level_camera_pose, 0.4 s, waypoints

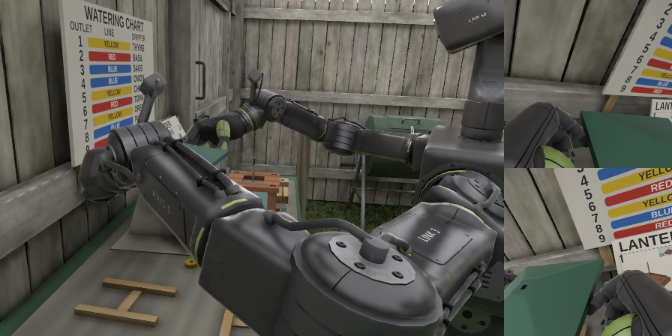R -102 192 789, -21 57 -80, -97 -2 24, 28, tips 15 17 124, 15 76 125, 6 43 74, -10 40 66, -21 39 60. L -195 196 622, 14 54 83, 98 1 -18, 28, tips 14 -17 124, 15 -76 125, 6 -44 75, -10 -40 66, -21 -39 60. Base. Camera 1271, 1 26 97, 100 -4 0
R475548447479557420403498524028t500500500i500500500m500500500r500500500l500500500 L451549406514554583598501482028t500500500i500500500m500500500r500500500l500500500 B500500500

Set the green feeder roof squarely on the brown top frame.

R484549463481557420402497522027i501500500r500500499 L461550421512554583599501485029t502501500
